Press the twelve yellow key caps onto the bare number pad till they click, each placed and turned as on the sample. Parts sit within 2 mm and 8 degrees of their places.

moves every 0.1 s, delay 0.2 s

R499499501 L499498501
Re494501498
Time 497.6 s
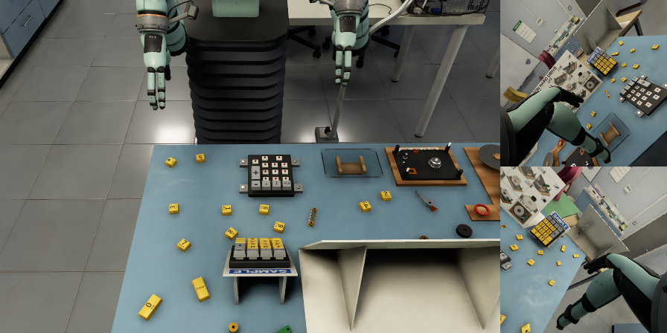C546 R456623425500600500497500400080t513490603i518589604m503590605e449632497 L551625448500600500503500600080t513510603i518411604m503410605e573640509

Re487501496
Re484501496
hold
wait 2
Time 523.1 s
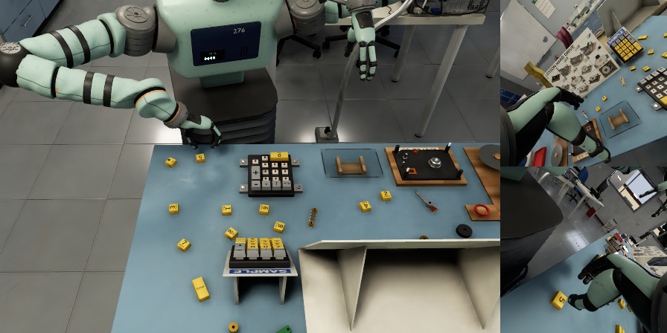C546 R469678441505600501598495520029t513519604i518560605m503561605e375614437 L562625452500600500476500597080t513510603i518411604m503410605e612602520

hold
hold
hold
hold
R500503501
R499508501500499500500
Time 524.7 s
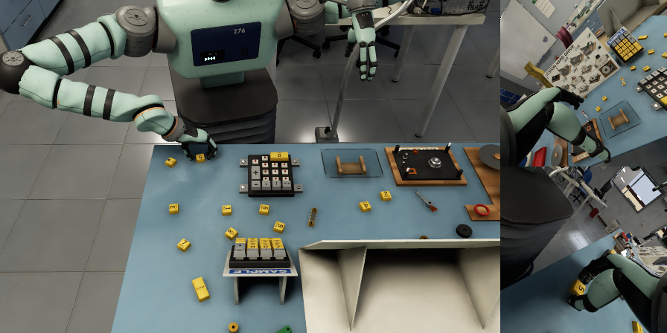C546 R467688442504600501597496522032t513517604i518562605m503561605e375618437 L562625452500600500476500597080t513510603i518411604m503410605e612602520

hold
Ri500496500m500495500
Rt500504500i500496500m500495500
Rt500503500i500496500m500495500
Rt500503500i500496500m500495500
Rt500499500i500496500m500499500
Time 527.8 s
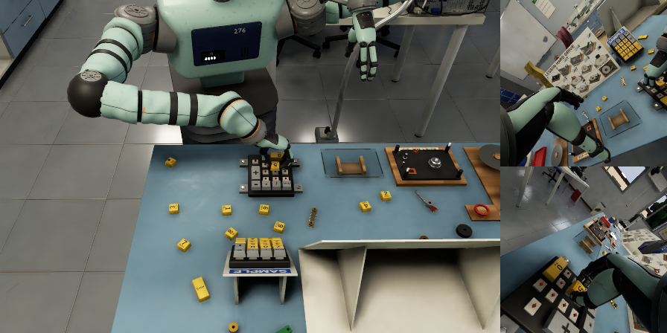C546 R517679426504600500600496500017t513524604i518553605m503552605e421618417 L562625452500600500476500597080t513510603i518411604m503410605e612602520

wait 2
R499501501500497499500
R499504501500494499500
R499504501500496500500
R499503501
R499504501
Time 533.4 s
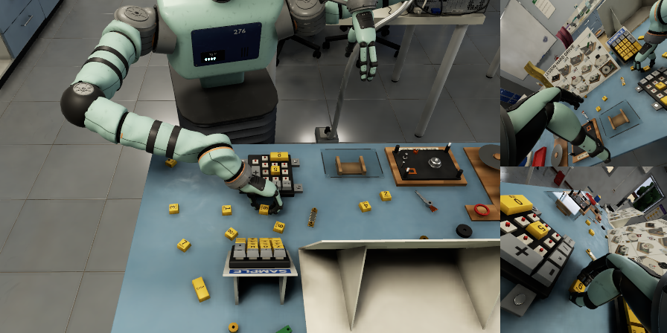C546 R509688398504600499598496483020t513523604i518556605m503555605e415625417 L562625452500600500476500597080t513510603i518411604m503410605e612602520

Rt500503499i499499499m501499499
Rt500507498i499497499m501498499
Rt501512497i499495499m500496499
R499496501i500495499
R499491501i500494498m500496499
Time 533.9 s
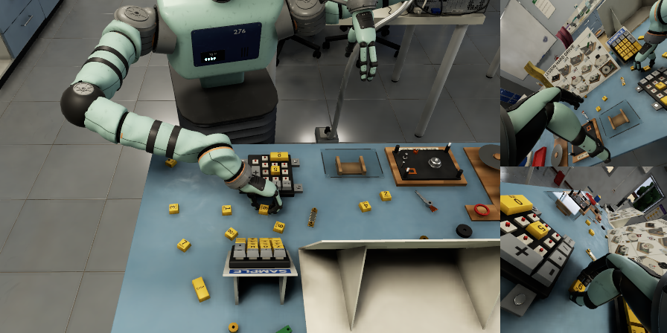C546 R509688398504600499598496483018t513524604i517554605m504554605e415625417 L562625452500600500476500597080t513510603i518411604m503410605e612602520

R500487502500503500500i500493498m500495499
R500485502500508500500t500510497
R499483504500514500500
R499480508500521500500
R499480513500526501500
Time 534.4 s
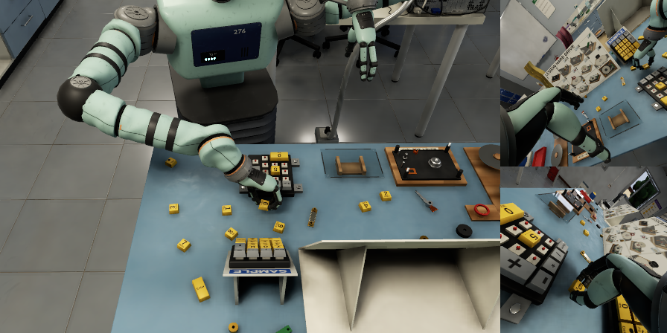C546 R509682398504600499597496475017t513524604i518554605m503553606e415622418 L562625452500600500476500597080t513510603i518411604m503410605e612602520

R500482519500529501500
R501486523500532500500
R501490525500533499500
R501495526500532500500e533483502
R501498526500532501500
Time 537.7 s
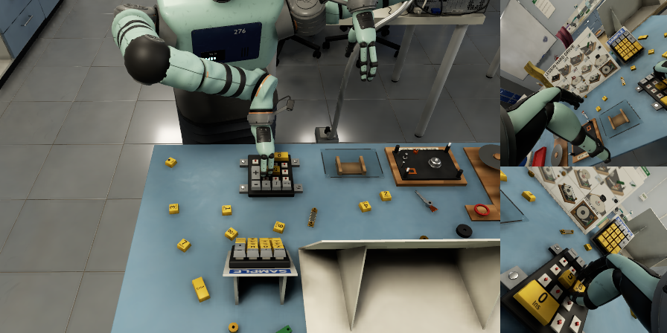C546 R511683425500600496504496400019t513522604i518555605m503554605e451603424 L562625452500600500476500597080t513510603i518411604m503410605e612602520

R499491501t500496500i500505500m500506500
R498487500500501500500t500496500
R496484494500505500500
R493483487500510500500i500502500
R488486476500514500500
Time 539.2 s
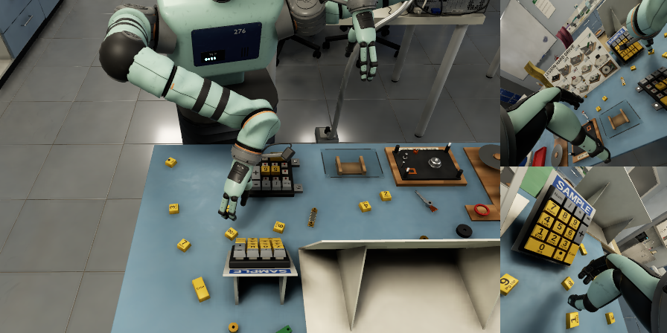C546 R493675385498600498443497418031t512517604i518562605m503561605e441600422 L562625452500600500476500597080t513510603i518411604m503410605e612602520

R497510496499505500500
R498504500
hold
R499499501
hold
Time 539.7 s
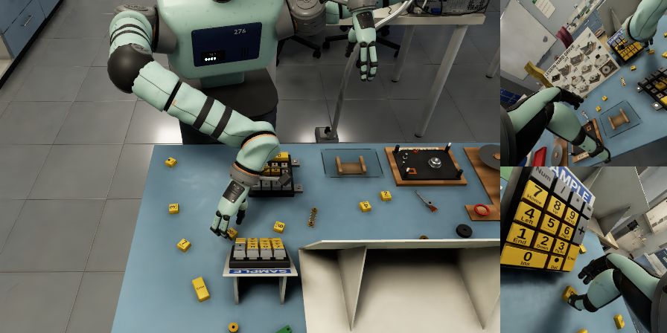C546 R491681379498600497434496425031t512517604i518562605m503561605e443606421 L562625452500600500476500597080t513510603i518411604m503410605e612602520

hold
R498504502500499500500
R498508503500498500500
R498507503500498500500
R498505502500498500500
R498505501
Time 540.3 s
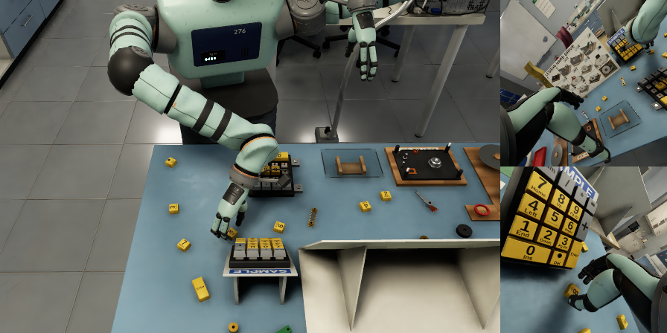C546 R491684380497600497435496424031t512517604i518562605m503561605e443607420 L562625452500600500476500597080t513510603i518411604m503410605e612602520

R498506501
R499505501
R499503501
hold
hold
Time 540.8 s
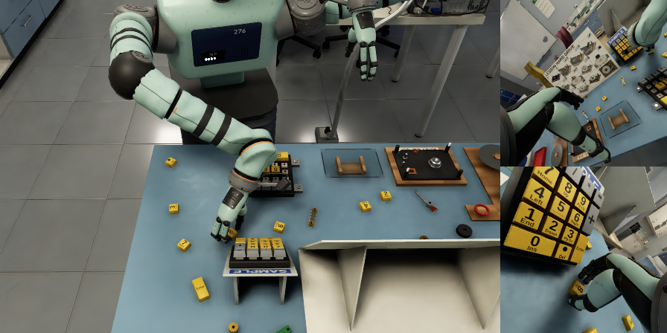C546 R490687380497600497436496423031t512517604i518562605m503561605e443609420 L562625452500600500476500597080t513510603i518411604m503410605e612602520

hold
Rt500505500i500496500m500496500
hold
Ri500496500m500496500
Rt500504500i500496500m500496500
Rt500504500i500496500m500496500
Ri500496500m500496500
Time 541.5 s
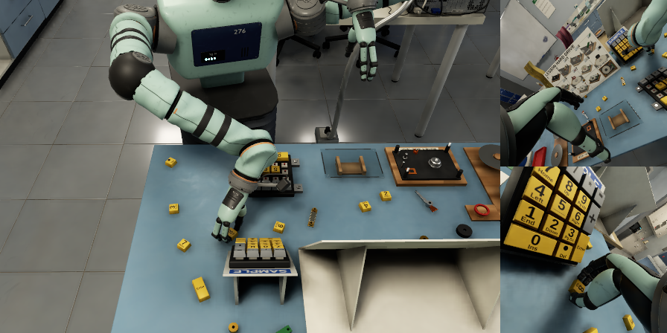C546 R490688380497600497436496423023t513522604i518558605m503557605e443609420 L562625452500600500476500597080t513510603i518411604m503410605e612602520

Rt500499500i500496500m500496500
Rt500502500i500499500m501500500
Rt501507498i499497499m501499499
Rt501513497i499496498m500499499
R499496501t501511497m500498499
R499492501t501510497i500494498m500496499
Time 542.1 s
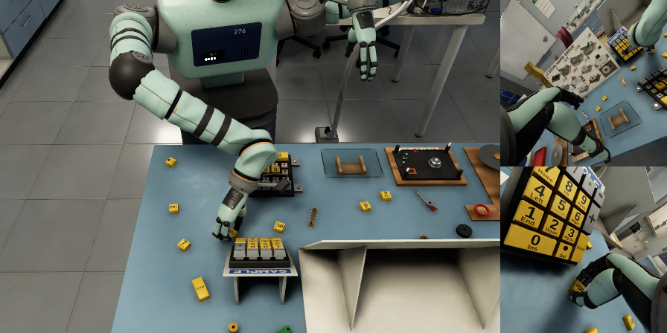C546 R490688380497600497436496423019t513523605i518554605m504555605e443609420 L562625452500600500476500597080t513510603i518411604m503410605e612602520

R499488501500497500500
R499486502500492500500i500493499e490497498
R500483503500487500500
R503481506500481500500
R506481511500475499500
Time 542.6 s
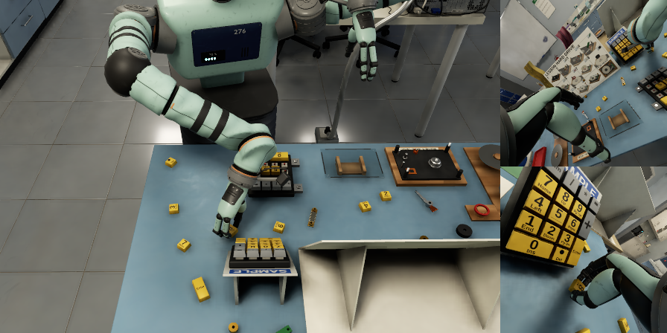C546 R490683380498600497441496419017t513525604i518555605m504555605e441607420 L562625452500600500476500597080t513510603i518411604m503410605e612603520

R507484515500472500500
R509487518500471500500
R511490519500470499500
R512493520500470499500
R512495521501470500500
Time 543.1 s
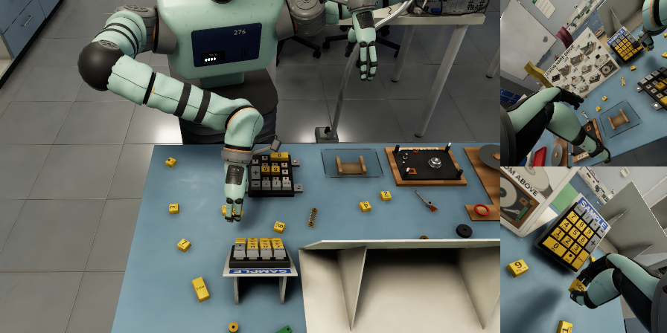C546 R494675387499600496485496401017t513525604i518554605m504554605e429603419 L562625452500600500476500597080t513510603i518411604m503410605e612603520

R512497521501470500500
R512498521501470499500
R512499521501470499500
R512499521500470499500e491506500
R512500520500470499500e493505500
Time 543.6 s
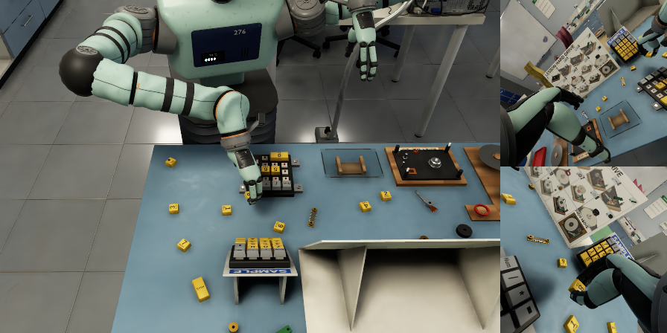C546 R502673398501600496542496409017t513525604i518554605m504554605e420606419 L562625452500600500476500597080t513510603i518411604m503410605e612603520

R512500521501470500500e495507499
R512501521501469500500e498509498
R512501520501470499500e501505499
R512502520501471499500e505505499
R512503521501473499500e508508498
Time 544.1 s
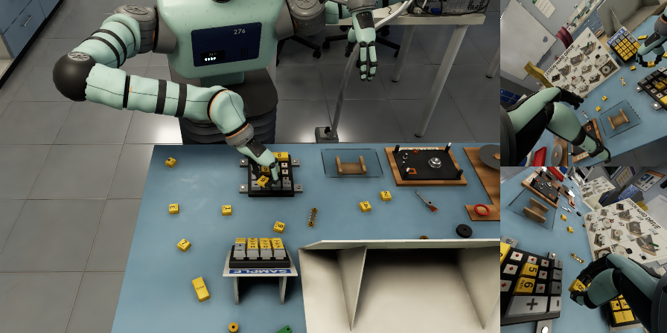C546 R510673409503600497585496448017t513525604i518554605m504554605e417609419 L562625452500600500476500597080t513510603i518411604m503410605e612603520

R511506519501477500500
R509508514501481500500
R505508509501486499500
R501507505500492499500
R499504502500497500500
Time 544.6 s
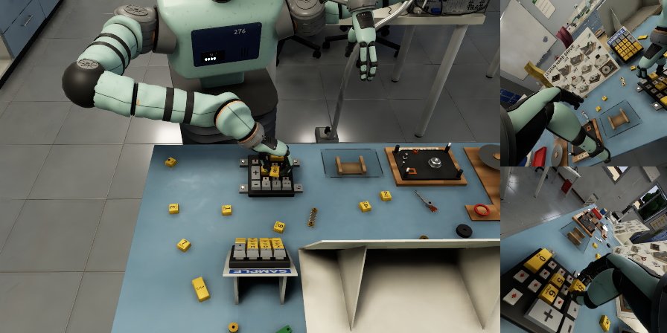C546 R516676418504600500600496493017t513525604i518554605m504554605e421613418 L562625452500600500476500597080t513510603i518411604m503410605e612603520

R499501501500499500500
hold
hold
hold
Rt500509498i500493498
hold
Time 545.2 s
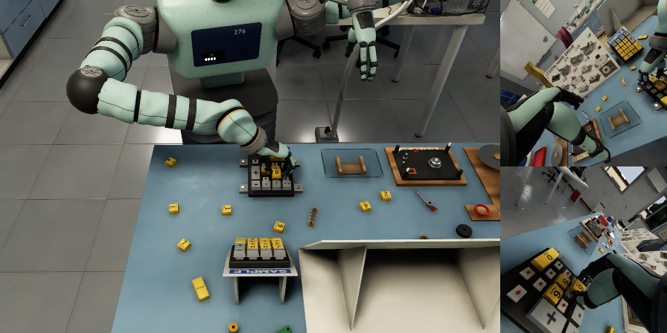C546 R517679419504600500600496500017t513525604i518554605m504554605e421616417 L562625452500600500476500597080t513510603i518411604m503410605e612602520

hold
R498501501500499500500
R497504501500498500500
R498505501
R499504501
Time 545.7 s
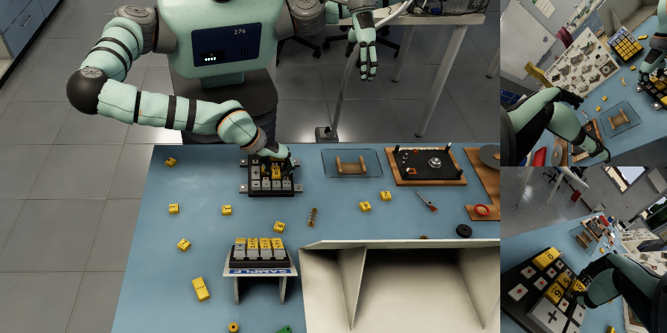C546 R517680419504600500600496502017t512524604i518554605m504554605e421616417 L562625452500600500476500597080t513510603i518411604m503410605e612602520

R499504501
R499503501
R499503501
R498503501
hold
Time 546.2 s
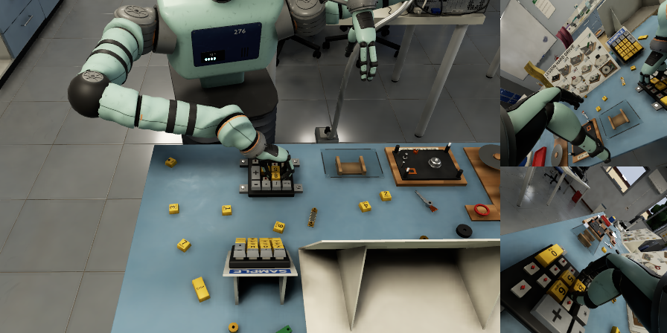C546 R517683419504600500600496502017t512525604i518554605m504554605e421618417 L562625452500600500476500597080t513510603i518411604m503410605e612602520

hold
R498499501t501505499i500497499m500498499
R498498501t500499500i500499500m500499500
R498497501i500501500m500501500
Rt500498500i500501500m500501500
R499496501t500498500i500502500m500502500
R499494501t500497500i500502500m500503500
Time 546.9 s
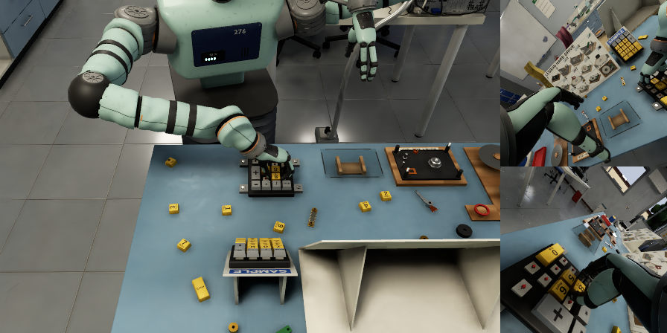C546 R517683419504600500600496502019t512524604i518555606m504556606e421619417 L562625452500600500476500597080t513510603i518411604m503410605e612603520

R499491501t500494500i500506500m500505500
R499488500i500505500
R499484495500503500500t501496500
R499482488500507500500
R500485477500509500500
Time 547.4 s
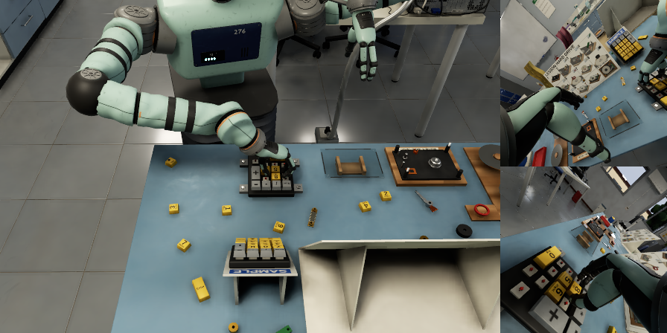C546 R517679419504600500600496502029t512519604i518561606m503561606e421617417 L562625452500600500476500597080t513510603i518411604m503410605e612602520

R501489467500510500500i499500500
R501494461500511500500
R501499459499511500500e509503499
R501504459499511500500e510505499
R501510461499511500500
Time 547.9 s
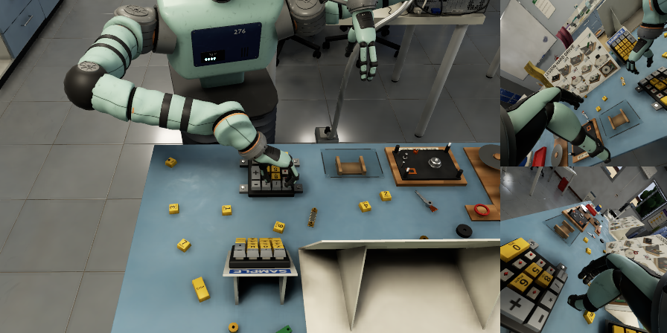C546 R517673405504600500599496485032t513517604i518562606m503562606e421614417 L562625452500600500476500597080t513510603i518411604m503410605e612603520

R501517471499511499500
R500520482499509499500
R499517491499506500500
R499511498499504500500
R499505500
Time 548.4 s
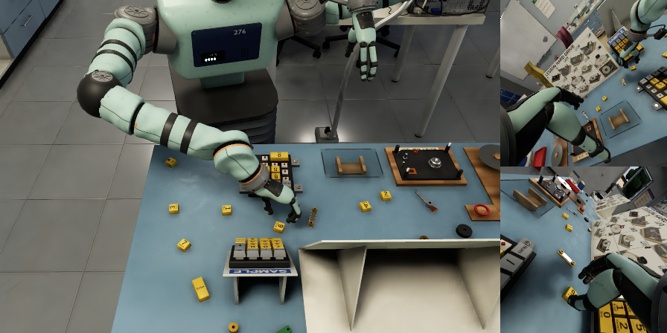C546 R518681386504600499594496466032t513517604i517562606m504562606e426619417 L562625452500600500476500597080t513510603i518411604m503410605e612603520

R499501501
hold
hold
hold
R499505501t500505500i500494500m500494500
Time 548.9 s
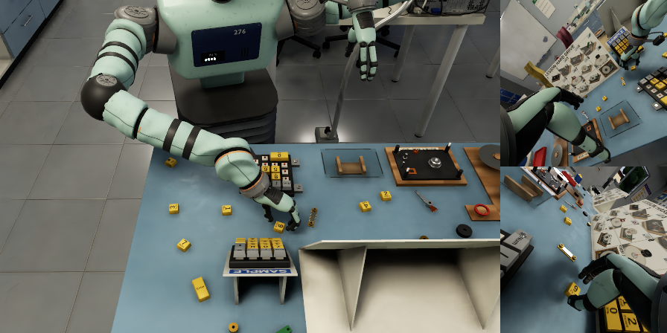C546 R518684385504600499593496463032t513517604i517562606m504562606e427620417 L562625452500600500476500597080t513510603i518411604m503410605e612603520

R499511501
R499507501i500494500
R499501501t500504500i500493499m500494499
Rt500504500i500494500m500494500
Ri500494500
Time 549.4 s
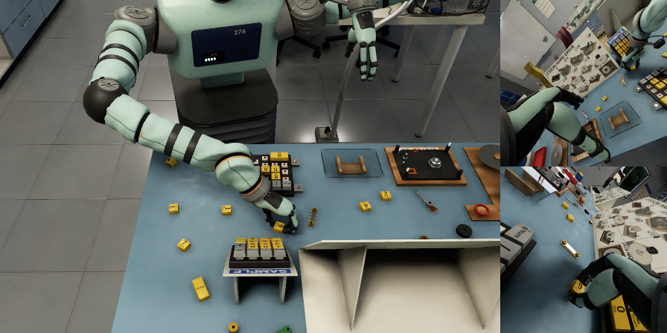C546 R518688385504600499593496463022t513521604i517556606m504556606e428622417 L562625452500600500476500597080t513510603i518411604m503410605e612603520

Rt500502500i500499500m500500499
Rt500506498i500497498m500500498
Rt501511497i500495497m500499498
R499498501t501511497i500494498m500497499
R499494501i500493498m500496499
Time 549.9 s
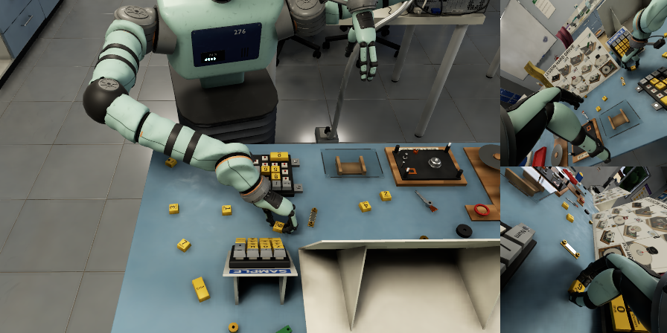C546 R518688385504600499593496463018t513522604i517553605m503554605e428622417 L562625452500600500476500597080t513510603i518411604m503410605e612603520

R499488502500501500500
R498483503500506500500
R498480504500512500500
R497477511500518500500
R495477520500524500500
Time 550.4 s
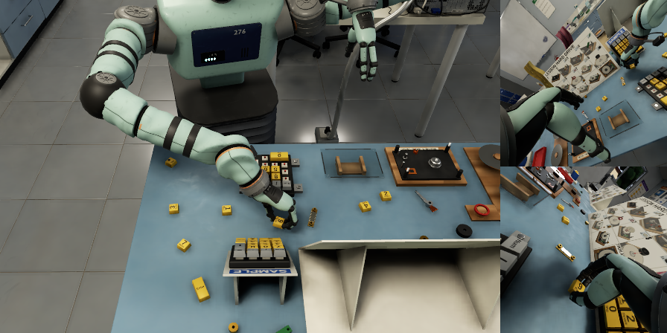C546 R517683386503600498590496457017t513523604i518553605m503553605e427619417 L562625452500600500476500597080t513510603i518411604m503410605e612603520

R493481528500529500500e507470506
R492487533500532500500
R492492535500533501500
R492497535501533501500
R492501536500531501500
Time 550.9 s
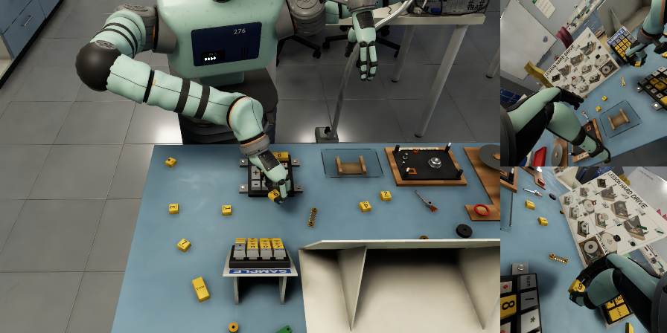C546 R515673399503600497557495418017t513523604i518553605m503553605e429603419 L562625452500600500476500597080t513510603i518411604m503410605e612602520

R492504535500528501500
R493507530500523501500
R494510524501518501500
R495510514501512501500
R497508506500506501500
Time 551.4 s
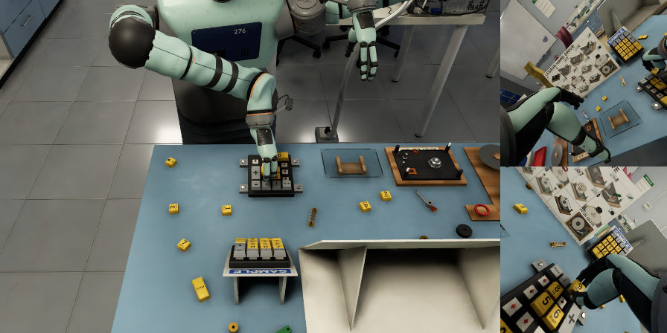C546 R512676416501600496509495401017t513523604i518553605m503553605e446594425 L562625452500600500476500597080t513510603i518411604m503410605e612602520

hold
R499500502
hold
hold
hold
